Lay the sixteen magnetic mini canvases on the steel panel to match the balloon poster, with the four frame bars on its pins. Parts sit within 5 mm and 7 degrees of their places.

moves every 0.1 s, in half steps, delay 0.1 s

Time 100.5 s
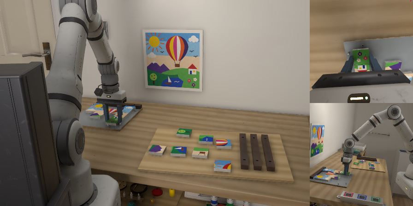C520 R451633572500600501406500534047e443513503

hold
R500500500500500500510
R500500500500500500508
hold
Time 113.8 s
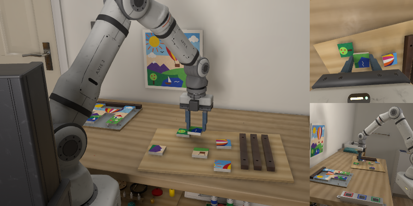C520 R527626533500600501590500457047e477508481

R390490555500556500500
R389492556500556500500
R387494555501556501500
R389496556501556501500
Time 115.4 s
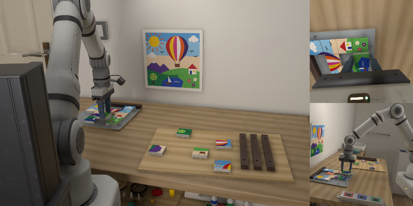C520 R441627575500600501466501406047e438511502

hold
hold
hold
hold
R500508500
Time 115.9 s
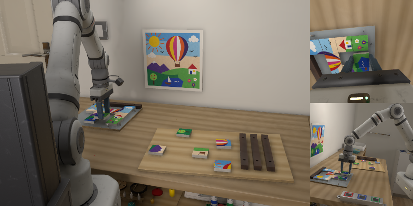C520 R441627575499600501466501406047e438511502

R499518501
R499522501
R500520500
R500516500
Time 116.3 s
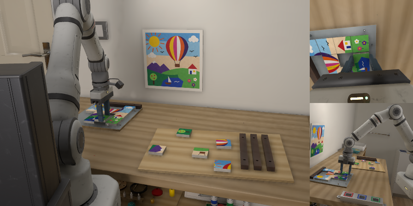C520 R441632575499600501466501406047e438513504

R500512500
hold
hold
R499500499500500500510
R500500500500500500508
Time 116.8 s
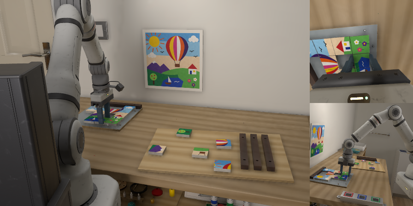C520 R441633575499600501466501406047e438513505

hold
hold
R500498500
R499484499
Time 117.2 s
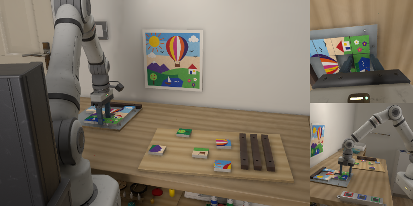C520 R441633575499600501466501406055e438513505

R501470499
R513470493500492500500
R529478487500484500500
R550484478500472500500
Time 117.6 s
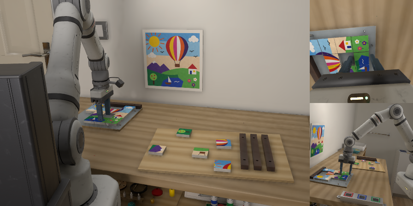C520 R443628574499600501470501405055e440510501

R568484470500462500500
R587486461499452499500
R598490456499444499500
R604492454500440500500
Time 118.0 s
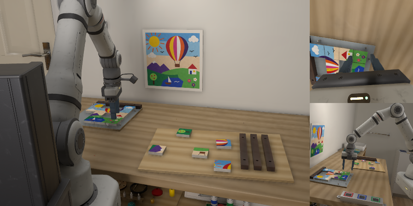C520 R459625567500600501501501400055e448507496

R607494454500438500500
R605496455499438499500
R604500454499440499500
R604502454500440500500
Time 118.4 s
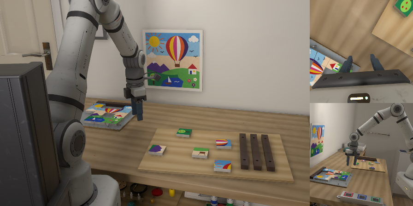C520 R482624557500600501545501411055e458506490

R604504454500440500500
R605506455499438499500
R602508455499440499500
R591510460499446499500
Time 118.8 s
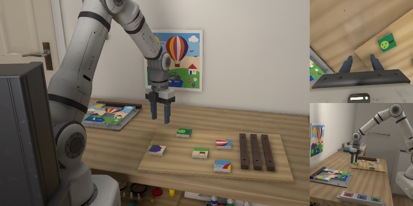C520 R505625548499600501580501440055e469507487

R578510467501456499500
R556510476501468499500
R536506483499478499500
R517502492499488499500
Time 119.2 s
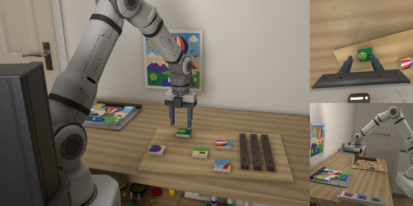C520 R521627541499600501594501465055e475510485

hold
hold
hold
R499516501
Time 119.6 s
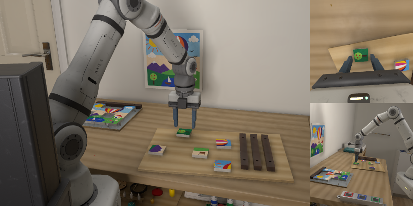C520 R522627540500600501595500469055e476510485

R497530500
R497530500
R500520500
R500510500
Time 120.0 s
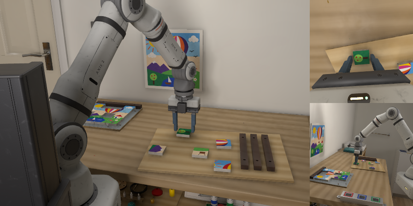C520 R521633540500600501595500469055e477512488

hold
hold
hold
R500500500500500500488
hold
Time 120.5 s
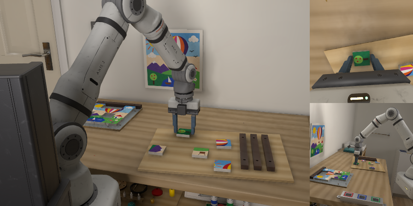C520 R522634541500600501595500468055e478512488

hold
hold
hold
hold
R500496500500500500494
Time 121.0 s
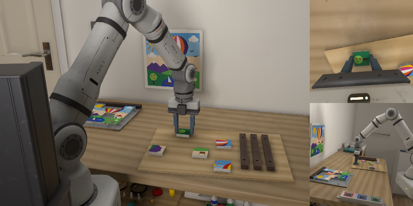C520 R522634541500600501595500468047e478512488

R500482500
R499470501
R488470505500506500500
R473478512500514500500
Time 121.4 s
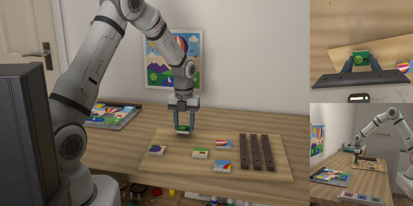C520 R521629541500600501594500467047e475510486

R448484520500522500500
R429486529500530500500
R411486539500538500500
R398490542501542501500
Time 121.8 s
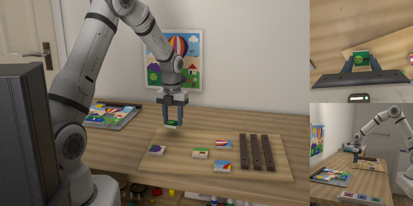C520 R509626546500600501587500450047e470508487

R392492545501546501500
R391494543499548501500
R392494545499546501500
R393496546501546501500
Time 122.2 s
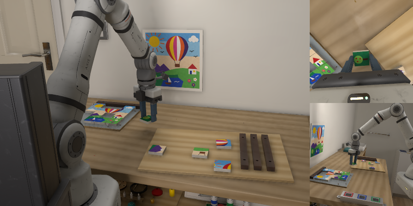C520 R485624555500600500565500424047e459506490

R393498546501548501500
R392500545501548501500
R392502545500546500500
R392502545500546500500
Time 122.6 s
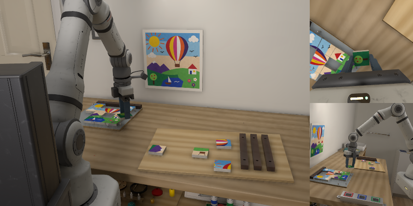C520 R461624565500600501535501406047e448506494

R392502545501548501500
R392504545501548501500
R393506544501548501500
R395508545501546501500
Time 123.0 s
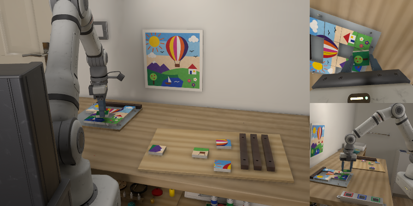C520 R434625576500600501495501400047e435511502

R406508540501540501500
R422508533500534500500
R442508523500526500500
R463508515501518501500
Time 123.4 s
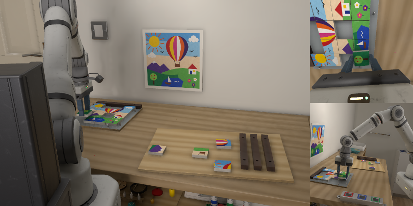C520 R417627583500600500470500405047e427516507

R483502508
R494500503
R500500500500500500500
hold
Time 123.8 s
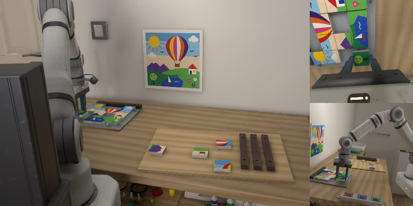C520 R415628584499600501466501406047e426517508

hold
R500508500
R501518499
R501522499
R501520499
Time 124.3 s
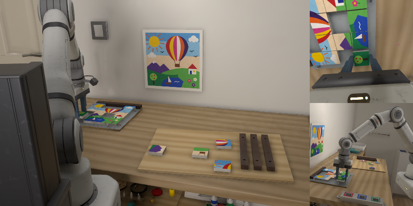C520 R415630584499600501466501406047e426518509

R501516499
R501512499
hold
hold
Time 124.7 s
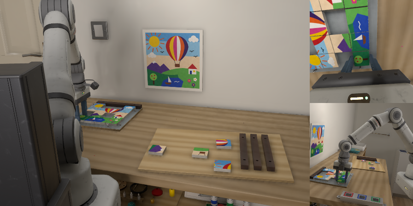C520 R415633584499600501466501406047e426519510

R501500499500500500510
R500500500500500500508
R500500500
hold
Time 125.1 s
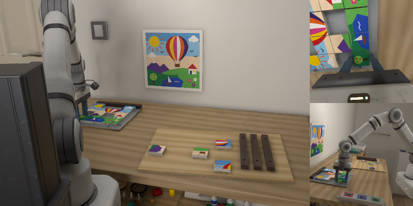C520 R415633584499600501466501406056e426519510

R500496500
R500484500
R503472497
R514470492500496500500
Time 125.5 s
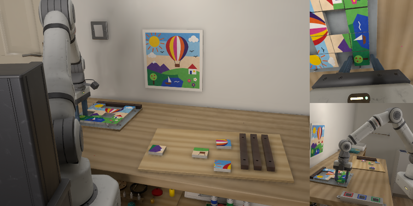C520 R415632584499600501466501406055e426518509

R529476484500490500500
R549482474500484500500
R568486462500478500500
R587486450500472500500
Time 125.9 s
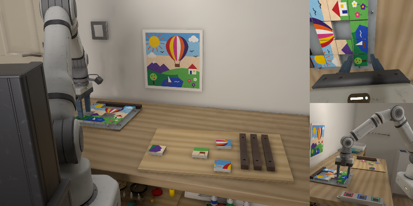C520 R423626580499600501475501403055e431512503

R600488443499468499500
R607490440499466499500
R607492442500466500500
R606492441500466500500
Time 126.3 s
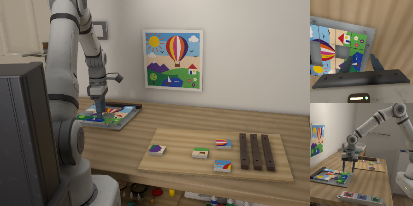C520 R442624569499600501496501400055e439507497

R606494441499466499500
R607496440499464499500
R607498440499464499500
R606498441499466499500
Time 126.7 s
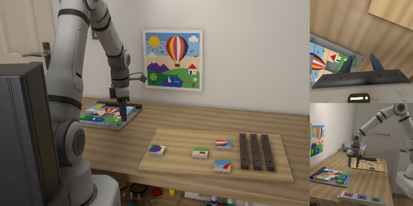C520 R469623555499600501525501403055e451502487

R607498442499466499500
R607498442500466500500
R606500441500466500500
R606500441499464499500
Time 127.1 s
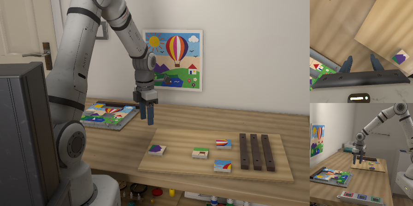C520 R492623542499600501549502413055e461501481

R607500442499464499500
R607502442499466499500
R607502442500466497500
R607504442501466499500
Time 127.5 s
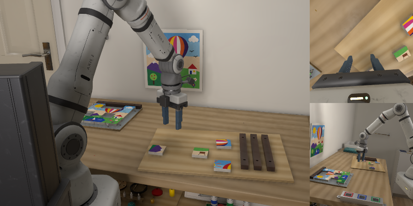C520 R513623531499600501567501426055e469503478

R606504441500466500500
R607504442499464499500
R607506442499464499500
R607506442499466499500
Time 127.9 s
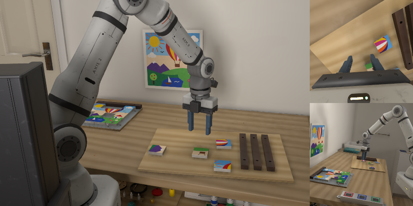C520 R536624518499600501584501446055e480506473

R604508442499466499500
R593508447500470500500
R578506458501476499500
R557506470500482497500
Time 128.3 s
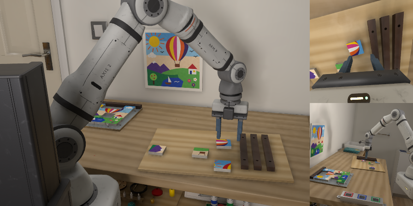C520 R561626505499600501596501471055e495514468

R536504480499488499500
R519502491499494499500
hold
R500500500
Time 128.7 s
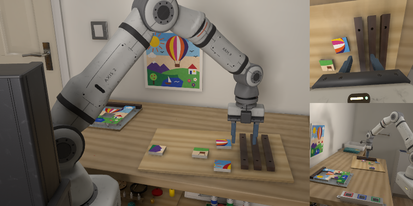C520 R568626501500600501598500478055e498516468

R500500500500500500500
hold
R499500501500500500472
hold
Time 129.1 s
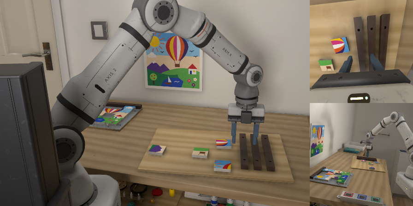C520 R568626501500600501598500478055e498516468

hold
hold
hold
hold
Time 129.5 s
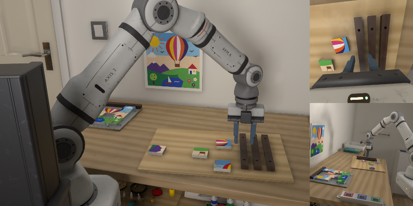C520 R568627501500600501598500478030e498516468

R500502500
R500514500
R500528500
R500528500
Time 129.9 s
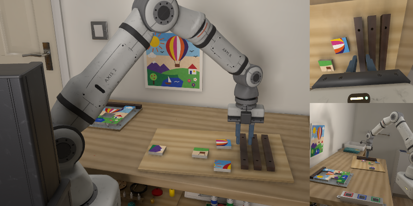C520 R568629501500600501598500478027e499517468

R500518500
hold
hold
hold
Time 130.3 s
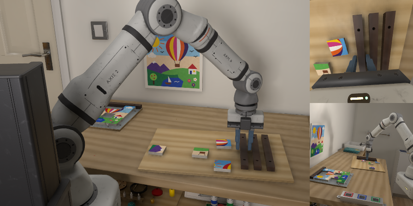C520 R568632501500600501598500478027e500518469

R499500499500500500485
hold
hold
hold
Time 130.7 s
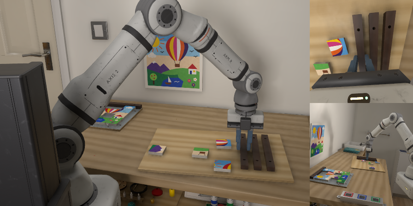C520 R567632501500600501598500478021e500518469

R500492500
R500480500
R500470500
R500470500
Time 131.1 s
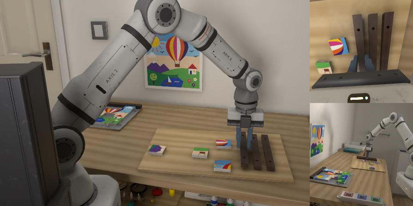C520 R567629501500600501598500478021e499517468

R494476505
R484486515
R465490530
R447490543500502500500
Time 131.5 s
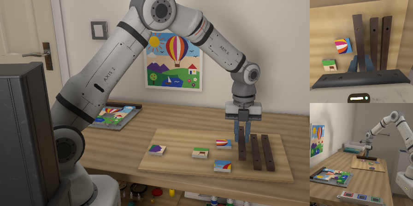C520 R564625505500600501598500478021e495514469

R430488556
R415490567501504501500
R406492575
R405492577500504500500
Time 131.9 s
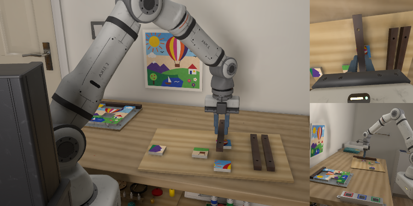C520 R548623517500600501597500476021e488510473

R405494577
R405494577501502501500
R405496577501504501500
R405498577
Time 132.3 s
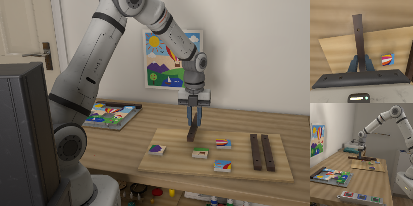C520 R525622535500600501596500473021e475507481

R405500577500504500500
R406500578
R406500578501502501500
R406502575501504501500
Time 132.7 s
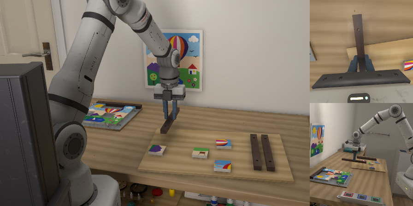C520 R504622552500600501596500471021e466507488

R406504575
R405504577501504501500
R405506577
R406506578500504500500
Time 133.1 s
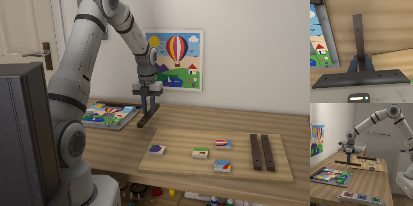C520 R485623567500600501595500468021e459509495

R412508573
R424508562501502501500
R440506547501502501500
R457506534
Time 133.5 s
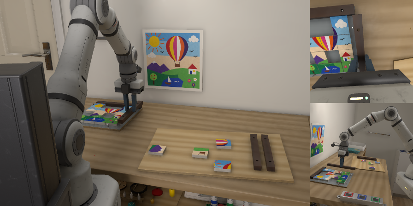C520 R466625582500600500594501466021e450516506

R476504522
hold
R500498500
hold
